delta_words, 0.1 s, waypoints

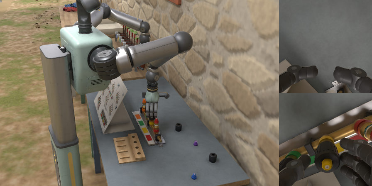R 71 890 1501, 1 100 -1, -11 -1 -99, 43, tips 0 -31 145, 23 29 147, 0 30 147, -23 29 147. L 37 808 1943, 1 100 0, 91 -1 -41, 20, tips 0 20 129, 23 -102 129, 0 -18 130, -23 -102 129. Base. Camera 1006, 0 45 89, 100 0 0

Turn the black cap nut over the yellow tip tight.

R left 1 ccw 27t500499500i500499500m500500500r500499500 L up 1 near 1 tipaway 0t500500499i500500500m500501500r500500500 B499500500
